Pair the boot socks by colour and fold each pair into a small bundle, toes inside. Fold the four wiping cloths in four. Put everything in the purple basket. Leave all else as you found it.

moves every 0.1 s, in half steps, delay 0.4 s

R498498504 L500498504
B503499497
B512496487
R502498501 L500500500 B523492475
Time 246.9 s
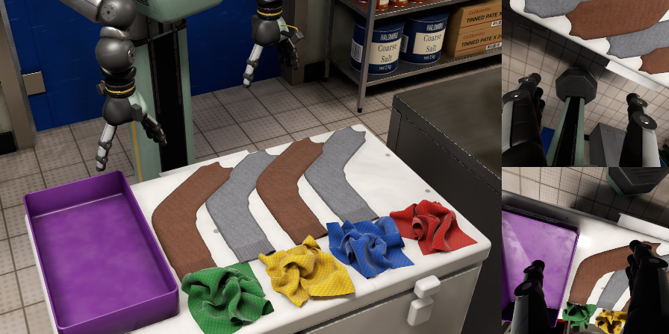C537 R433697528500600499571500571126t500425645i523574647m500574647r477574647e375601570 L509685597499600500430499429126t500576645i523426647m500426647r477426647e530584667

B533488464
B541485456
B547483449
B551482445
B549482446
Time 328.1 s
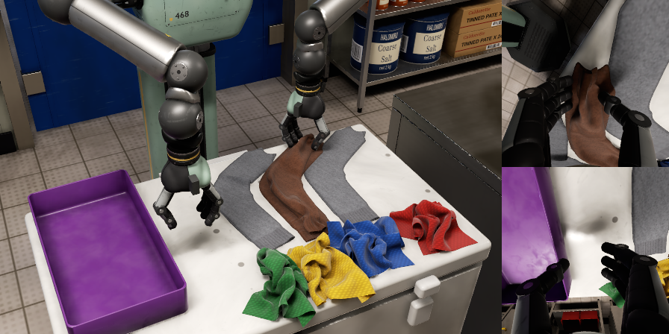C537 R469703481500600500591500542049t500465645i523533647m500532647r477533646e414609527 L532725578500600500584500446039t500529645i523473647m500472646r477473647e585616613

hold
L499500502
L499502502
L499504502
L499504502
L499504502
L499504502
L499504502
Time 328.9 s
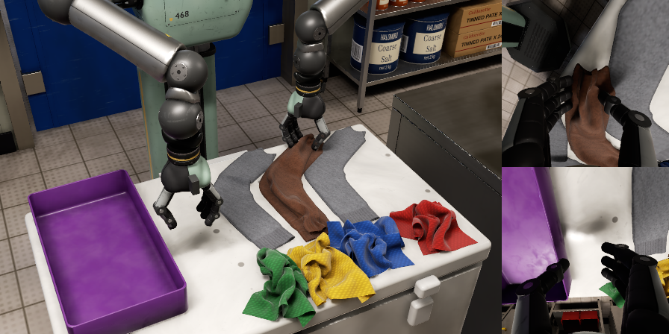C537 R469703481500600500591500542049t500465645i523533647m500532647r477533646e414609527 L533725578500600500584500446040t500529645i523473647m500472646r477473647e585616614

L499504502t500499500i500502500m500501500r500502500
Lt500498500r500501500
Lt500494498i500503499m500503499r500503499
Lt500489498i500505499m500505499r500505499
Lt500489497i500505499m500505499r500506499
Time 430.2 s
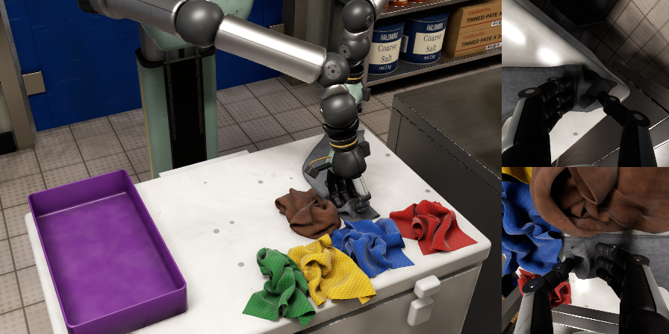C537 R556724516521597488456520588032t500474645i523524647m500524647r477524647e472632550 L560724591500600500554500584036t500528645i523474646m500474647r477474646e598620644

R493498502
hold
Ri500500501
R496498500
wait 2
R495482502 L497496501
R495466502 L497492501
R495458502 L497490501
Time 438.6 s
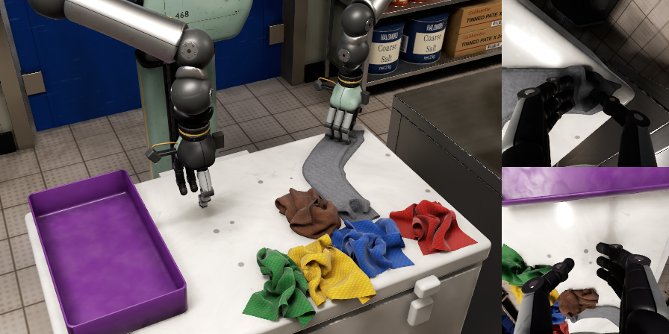C537 R473701496500600500457500590034t500474645i523525647m500525647r477525647e409607528 L559726590500600500554500584035t500527645i523473646m500474646r477473646e598622643

Lt500500501
Li500500501m500500501r500500501
Lt500496499i500502500m500502500r500502500
Lt500491497i500505499m500504499r500504499
Lt500489497i500506499m500506499r500506499
hold
L499504504t500494499i500504500m500504500r500504500
R499498502 Lt500496499i500504500m500504500r500504500
hold
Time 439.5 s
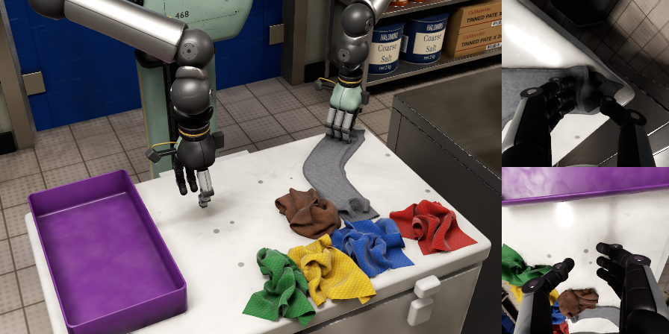C537 R473701496500600500457500590034t500474645i523525647m500525647r477525647e409607528 L559726590500600500554500584021t500517643i523479646m500479645r477479646e598622643

L500504504t500497500i500503500m500503500r500503500
Lr500503500
Lt500497500i500503500m500503500
Lt500497499r500503500
L499504504t500497499i500503500m500503500
Lt500497499r500502500
Li500502500m500502500r500502500
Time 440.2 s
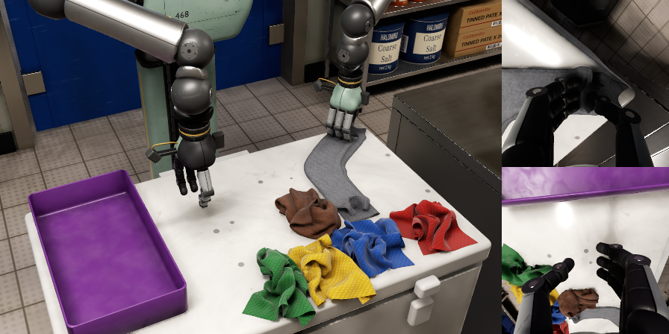C537 R473700496500600500457500590034t500474645i523525647m500525647r477525647e409607528 L559726590500600500554500584008t500510642i523485645m500485645r477485645e598622643

Lt500497500m500502500r500502500
L500506504
Li500501500m500502500
L500504504t500497499i500502500m500503500r500502500
hold
Lt500497499
hold
Li500501500r500501500
L499504504t500496499
Lm500504500
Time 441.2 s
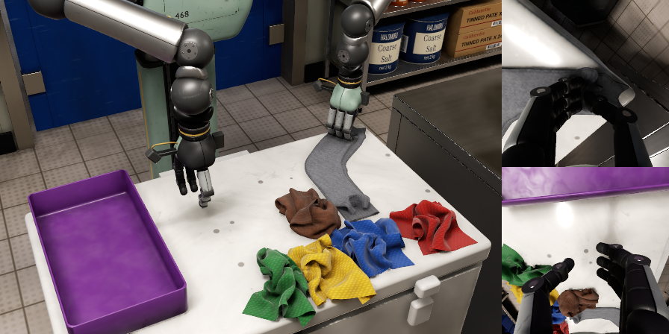C537 R473701496500600500457500590034t500474645i523525647m500525647r477525647e409607528 L559726590500600500554500584001t500507642i523490645m500488645r477490645e598622643

Li500501500r500501500
Li500502500
Lm500504499r500502500
L499498502500500500500t500495498
L499496502
L499496504i500501500m500505499
L499490504i500501500r500501500
L499484504t500495498
L497480501i500501500r500501500
L498478499500498500500m500506498
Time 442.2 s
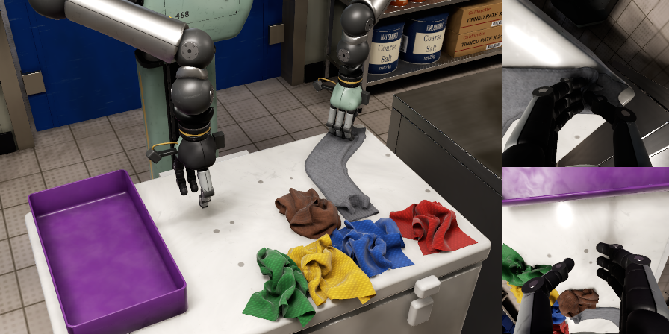C537 R473701496500600500457500590034t500474645i523525647m500525647r477525647e409607528 L559726590500600500554500584001t500507642i523492645m500488646r477492645e598622643

L498478495500496500500t500495498i500501500r500501500
L497476492500494500500
L498474489
L499474487500496500500i500501500m500507498r500501500
L496472483500494500500
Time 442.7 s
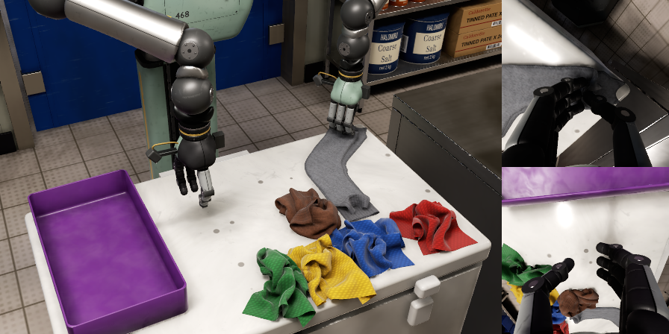C537 R473700496500600500457500590034t500474645i523525647m500525647r477525647e409607528 L559721590500600500553500585000t500506642i523493645m500488646r477493645e598620644

L496470481500494500500
L497476486t500494498
L498490495500498500500
Li500501500
Lm500508498r500501500
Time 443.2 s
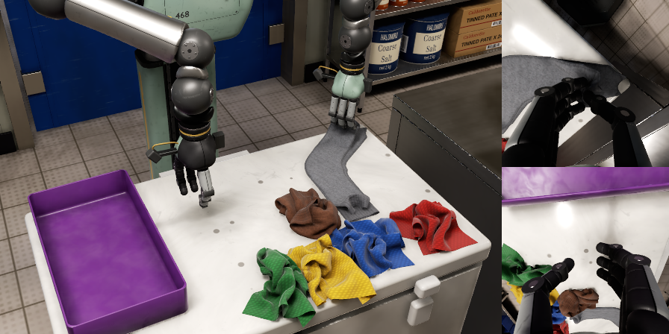C537 R473700496500600500457500590034t500474645i523525647m500525647r477525647e409607528 L559715586500600500549500587000t500506643i523494645m500488647r477494645e597617643

Lt500494497
L496488494500496500500i500501500
L494474483501492498500r500501500e492480482
L493466474501488498500t500493497e488474476
L491466473500488500500i500501500m500509497
L492470471500488500500
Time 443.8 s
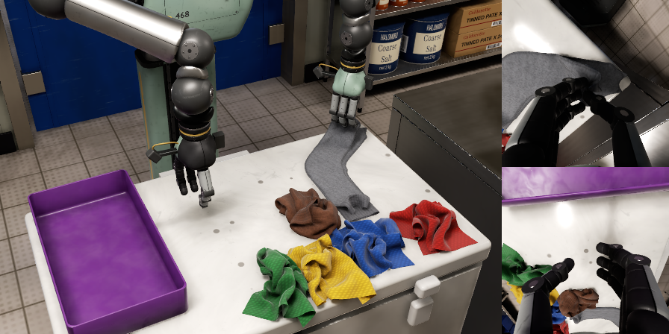C537 R473700496500600500457500590034t500474645i523525647m500525647r477525647e409607528 L559713585500600500548500588000t500505643i523495645m500488647r477495645e597616642

L492474471500488500500r500501500e485478473
L493478469500486500500e479468471
L493482467500486500500e478472468
L492486465498486499500i500501500
L492488465498484499500
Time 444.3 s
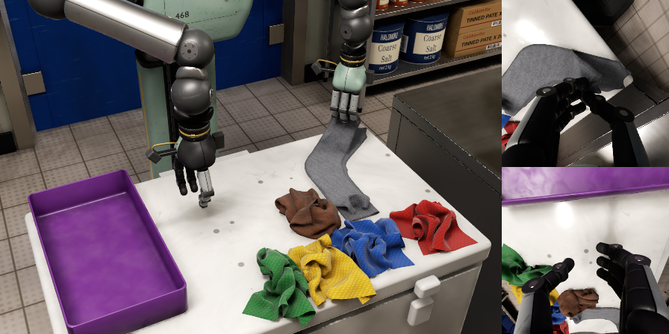C537 R473701496500600500457500590034t500474645i523525647m500525647r477525647e409607528 L557705578500600500539500592000t500505643i523495645m500488647r477495645e594611637

L492490465500482500500
L493492463500482500500t500493497
L492494460498484499500
L492494460498484499500
L494496461501484498500m500510497
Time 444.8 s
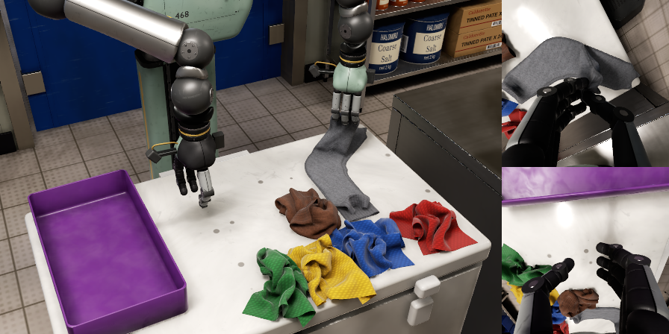C537 R473701496500600500457500590034t500474645i523525647m500525647r477525647e409607528 L556701569500600500526500596000t500505643i523496645m500488648r477496645e589605630

L495498462503484499500r500501500
L494502461504482501500
L493508463504484501500e473504458
L495512462504484501500t500492497
L495514462504484501500i500501500
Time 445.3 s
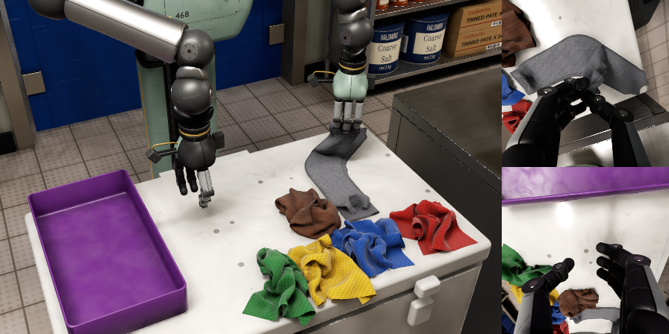C537 R473701496500600500457500590034t500474645i523525647m500525647r477525647e409607528 L554700558500600501511499599000t500505643i523496645m500487648r477496645e585605620

L497518464506484502500
L496520466506484502500t500492496m500511496r500501500
L497520469506484502500
L497518469506484502500
L499520470506486500500i500501500m500512496
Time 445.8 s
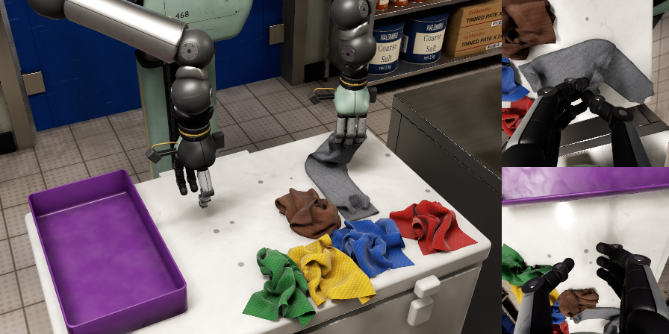C537 R473701496500600500457500590034t500474645i523525647m500525647r477525647e409606528 L553702547498600505495495600000t500505644i523497645m500487648r477497645e578607609

L500520472508488501500e457518456
L500522472508490501500e449512455
L502522473508490501500e445518453
L503524475507490503500e449530455
L502524479507490503500
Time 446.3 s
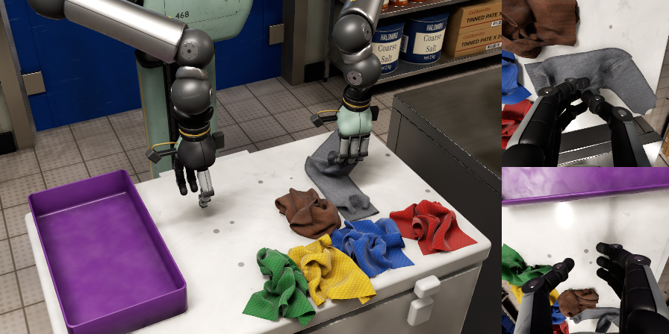C537 R473701496500600500457500590034t500474645i523525647m500525647r477525647e409606528 L553709537495599512480487597000t500504644i523497645m500487648r477498645e568613596

L501522485508490501500
L501520492506492500500
L500518496506496502500
L500518500504498501500
L499516502502500501500
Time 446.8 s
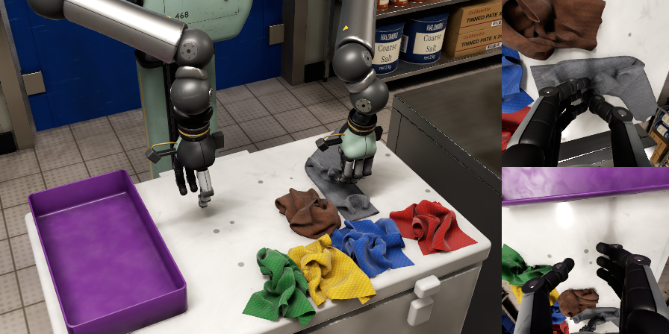C537 R473700496500600500457500590034t500474645i523525647m500525647r477525647e408606528 L553715530491598519472479594000t500504644i523498645m500487648r477498645e558618588

L501514503502500501500
L501510503502500501500
hold
L499500504
hold
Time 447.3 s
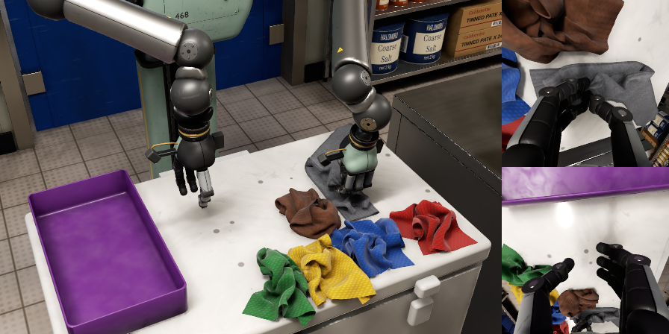C537 R473701496500600500457500590034t500474645i523525647m500525647r477525647e408607528 L553720528489597524468474591000t500504644i523498645m500487648r477498645e551625582

hold
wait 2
L501498509
hold
hold
L499500504502500501500
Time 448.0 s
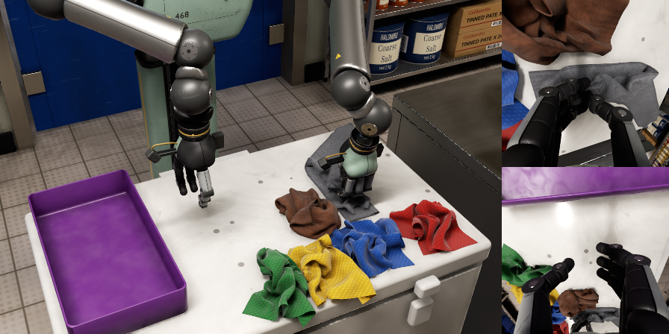C537 R473701496500600500457500590034t500474645i523525647m500525647r477525647e408607528 L553722528489596525469473591000t500504644i523498645m500487648r477498645e549627581

hold
hold
L500498506
hold
L500498504
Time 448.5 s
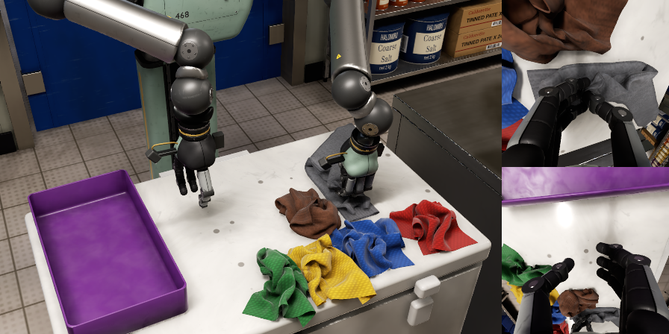C537 R473701496500600500457500590034t500474645i523525647m500525647r477525647e409607528 L553722528489596526469472591000t500504644i523498645m500487648r477498645e549627581

L502498501
L501498496
L503498493
L502498494
L502498501
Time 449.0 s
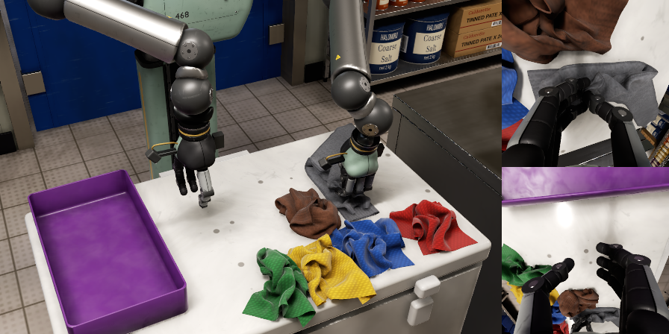C537 R473701496500600500457500590034t500474645i523525647m500525647r477525647e408607528 L554722528489596526469472591000t500504644i523498645m500487648r477498645e549627581

L500498504
hold
hold
Lm500511496
Lt500499498i500495501m500506497r500495501
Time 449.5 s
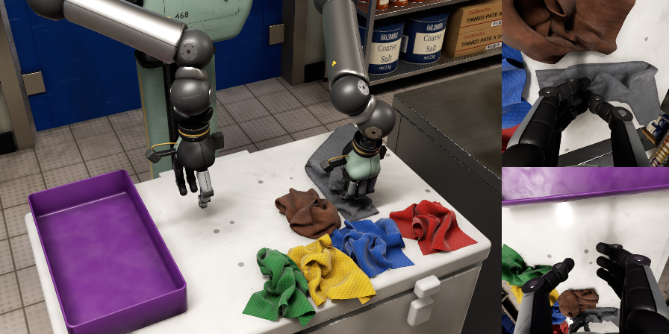C537 R472701496500600500457500590034t500474645i523525647m500525647r477525647e408607528 L554722526489596526469472591000t500504644i523498645m500487648r477498645e544629579

Lt500511501i500486502m500497498r500486502
Lt500518501i500481501m500491498r500481501
Lt500519501m500490499r500484501
Lt500513500i500491500
Lt500506500
Lm500499500
hold
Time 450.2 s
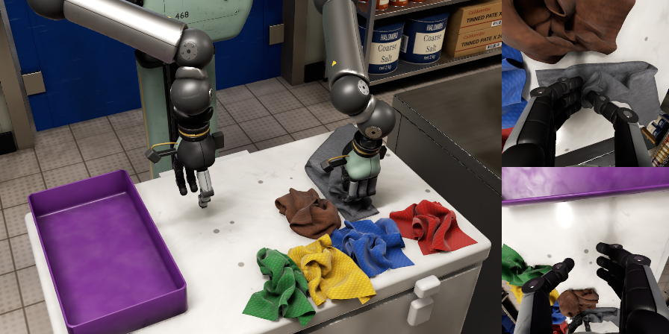C537 R473701496500600500457500590034t500474645i523525647m500525647r477525647e408607528 L554722526489596526469472591014t500515645i523484646m500483646r477484646e544629579

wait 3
L499482504496500500500
L501464503494502500500
L503460503492504499500
L500466504492504499500t500502500i500497500m500498500r500498500
L502472507493504497500t500503500m500497500r500497500
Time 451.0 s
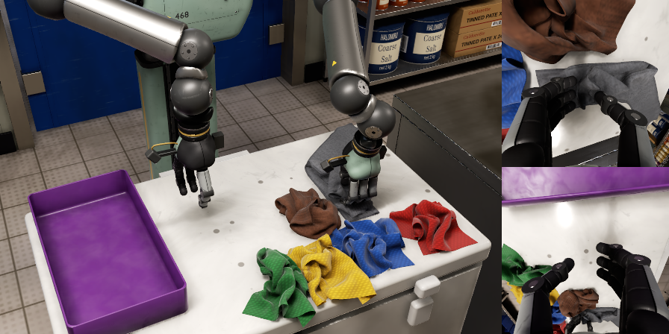C537 R473701496500600500457500590034t500474645i523525647m500525647r477525647e408607528 L554721526489596525469472591028t500523645i523479646m500478646r477478647e544629579

L502478511493508497500i500497500
L501482524492516499500
L504484540490522498500
L507484560488524498500
L508486578490526498500e575464572
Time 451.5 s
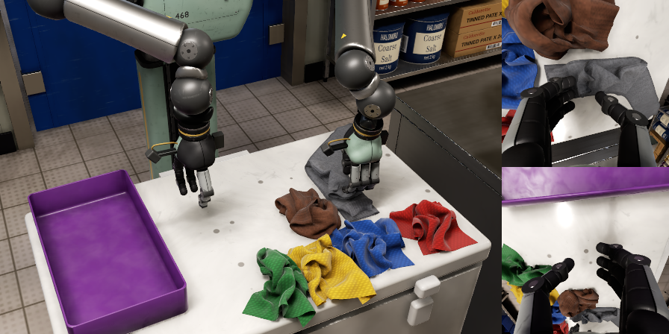C537 R473701496500600500457500590034t500474645i523525647m500525647r477525647e408607528 L555713525491598519472480594031t500525645i523476646m500476646r477476647e552620584

L510488592489526500500e573464582
L508490597490526498500e569474587
L509492600490526498500e564484589
L508494597490526498500
L508496591492526499500
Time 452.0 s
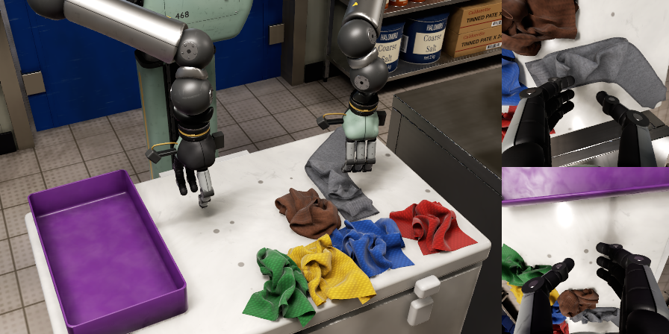C537 R473700496500600500457500590034t500474645i523525647m500525647r477525647e408606528 L557708542497600509494491599034t500526645i523475646m500475646r477475647e574609603

L506498579494524500500
L507506578498524499500
L506514579500524500500e525506557
L506520579502524501500
L506524579502524501500
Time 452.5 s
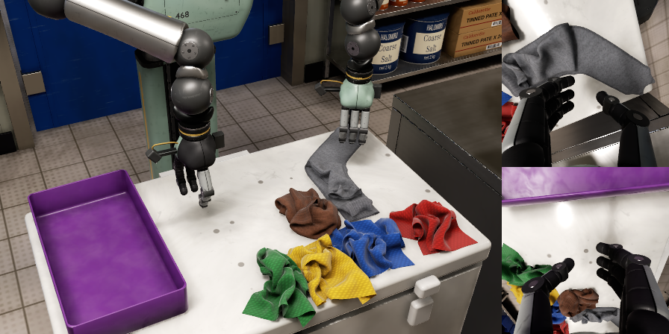C537 R473700496500600500457500590034t500474645i523525647m500525647r477525647e409607528 L559707564499600500516500599034t500526645i523475646m500475646r477475647e587606624

L505528571500524500500
L504530562500524500500e521542545
L502530546500522500500e514540529
L501528530503520499500e511528515
L499522515501512498500e501514496
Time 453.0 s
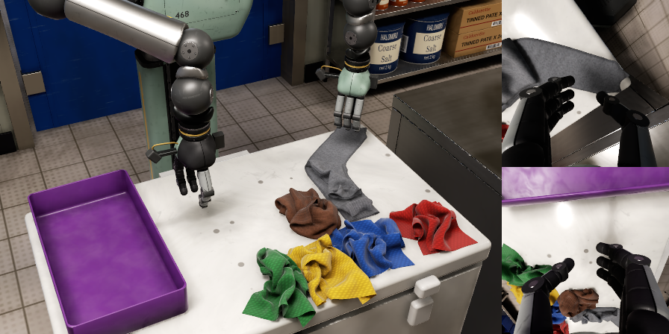C537 R473701496500600500457500590034t500474645i523525647m500525647r477525647e409607527 L561712585499600499538501593034t500526645i523475646m500475646r477475647e595609641

L498520506500504500500
L499520504
L499520504e503520493
L497520503e506524496
L497518501e503522493
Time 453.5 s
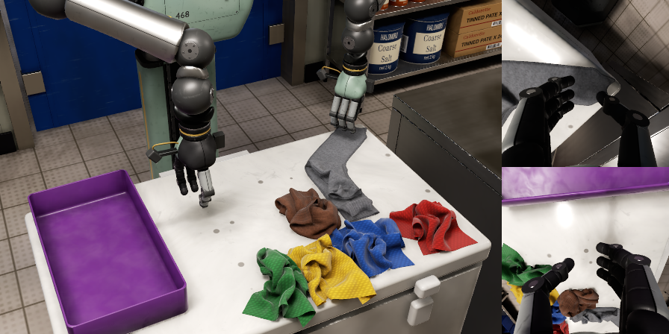C537 R473701496500600500457500590034t500474645i523525647m500525647r477525647e409607528 L562720593500600499552501585034t500526645i523475646m500475646r477475647e598617649

L499510502
L499502502
hold
hold
hold
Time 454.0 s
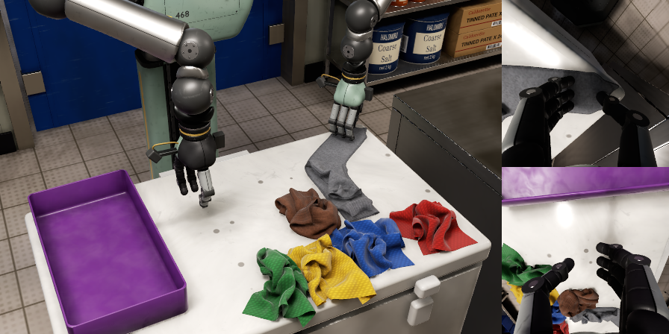C537 R473701496500600500457500590034t500474645i523525647m500525647r477525647e409607527 L562726594499600500552501585034t500526645i523475646m500475646r477475647e599622648

hold
L497498497
hold
hold
hold
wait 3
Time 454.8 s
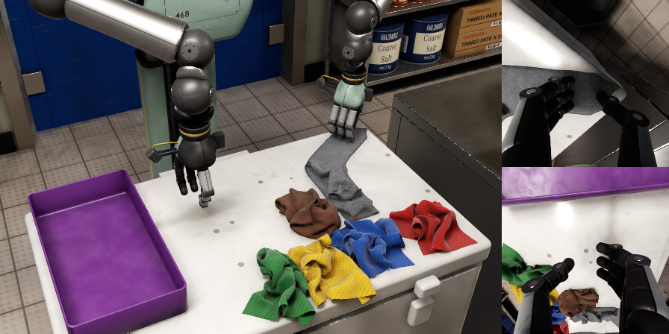C537 R473701496500600500457500590034t500474645i523525647m500525647r477525647e409607528 L562726593499600499552501585034t500526645i523475646m500475646r477475647e599622648

L497500501
L497502501
L499504502
L499504502
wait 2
L499504502
L497504501
L498502499t500496499i500501500m500501500r500501500
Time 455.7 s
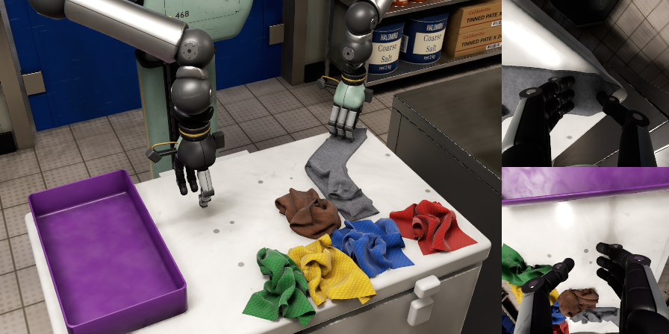C537 R473700496500600500457500590034t500474645i523525647m500525647r477525647e409607527 L562726593500600499552501585033t500526645i523475646m500475646r477475646e599622648

L496502499t500492498i500503499m500503499r500503499
L496502499t500489497i500505499m500505499r500505499
L496502499
L496502499t500493499i500504500m500504500r500504500
L496502499i500503500m500503500r500504500
L496502499t500496499i500503500m500503500
L496502499t500496499i500503500m500504500r500504500
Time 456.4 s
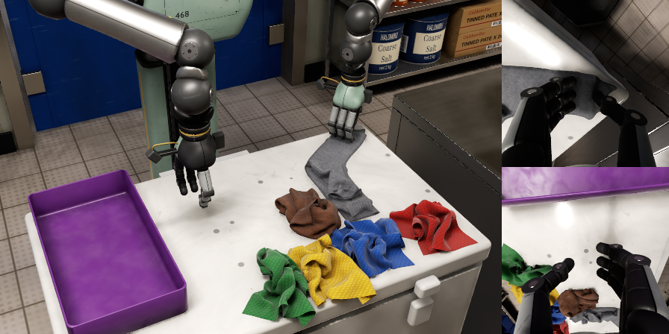C537 R473701496500600500457500590034t500474645i523525647m500525647r477525647e409607527 L561727593499600499552501585023t500519643i523479645m500479645r477479645e599622647

L496502499i500503500
Lt500497500i500503500m500503500r500503500
L496502500t500497500i500503500m500502500
L496502499m500502500r500502500
L496502499t500497500i500502500m500502500r500502500
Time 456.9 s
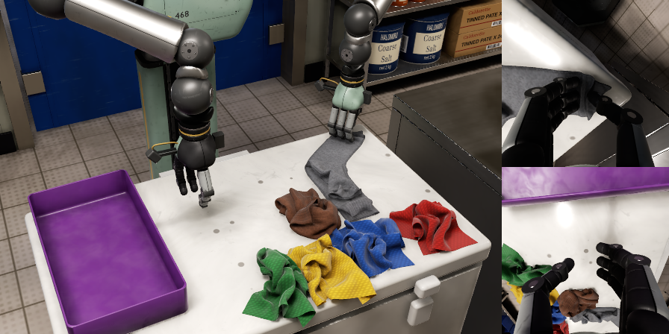C537 R473700496500600500457500590034t500474645i523525647m500525647r477525647e409607527 L561727591499600499552501585011t500513642i523484645m500484645r477484645e599622645

L496502499i500502500m500502500r500502500
L496504499
L496502499t500498500i500502501m500502501r500502501
L496502499t500497500
Lt500497499
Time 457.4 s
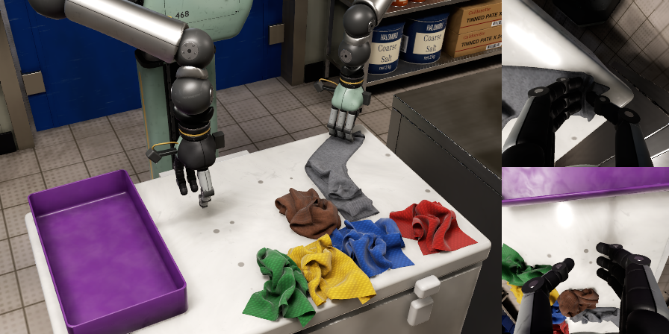C537 R473700496500600500457500590034t500474645i523525647m500525647r477525647e409607527 L560727591499600499552501585004t500509642i523488644m500488644r477488644e599622644

Lt500496499i500501500m500502500r500501500
L497504501i500502500r500501500
hold
Lt500496498m500503500r500501500
Lt500495498
Lr500501500
hold
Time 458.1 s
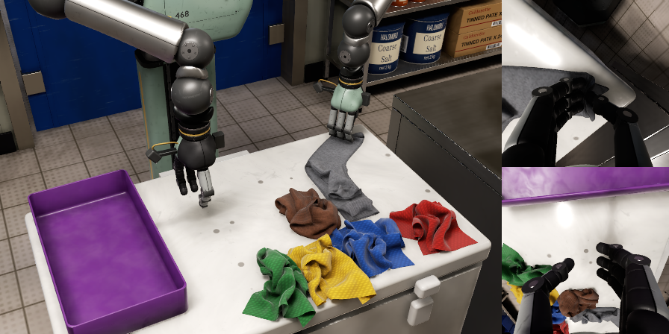C537 R473700496500600500457500590034t500474645i523525647m500525647r477525647e409607527 L560727590499600499552501585001t500508642i523492645m500490645r477492644e599622643

hold
Li500501500
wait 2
L499494502
L499490502
L497486501m500504499r500501500
L496482499
L495480496t500496499
L495478496500498500500i500501500r500501500
L497476492501496498500
L497476490501496498500t500496498m500506498r500501500
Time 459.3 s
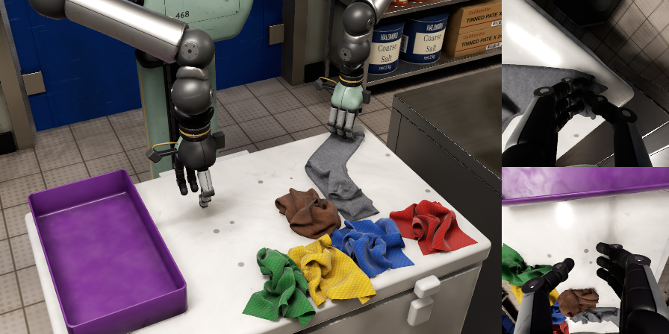C537 R473700496500600500457500590034t500474645i523525647m500525647r477525647e409607528 L560724590499600499552501585000t500507642i523493645m500489646r477493644e598621643

L496474488500496500500t500495498i500501500r500501500
L498472484500494500500
L496470481r500501500
L495472481500496500500i500501500
L495482490
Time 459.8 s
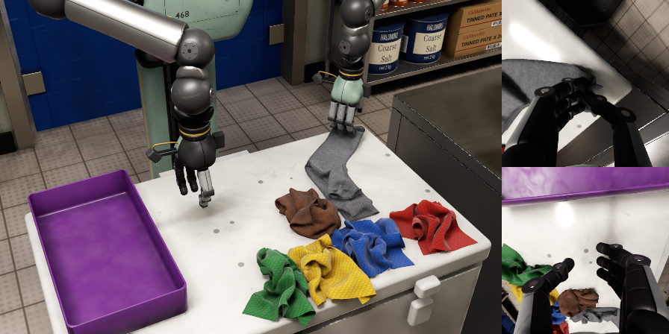C537 R473700496500600500457500590034t500474645i523525647m500525647r477525647e409606528 L559719587500600500550500587000t500506642i523494645m500489646r477494644e598619642

L499492497m500507498
Lr500501500
hold
hold
Li500501500
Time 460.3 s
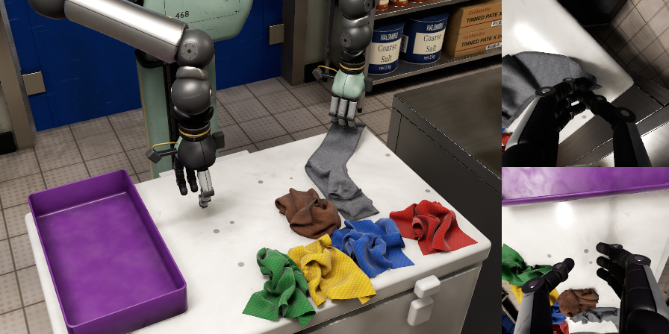C537 R473701496500600500457500590034t500474645i523525647m500525647r477525647e409607528 L558713583500600500547500588000t500506642i523495645m500489647r477495644e596615640

Lt500495498
L497496501501498498500
L495484492501494498500
L493470480500490500500m500508497e488478480
L493464474500488500500r500501500
L491466473500486500500
L491472473500486500500
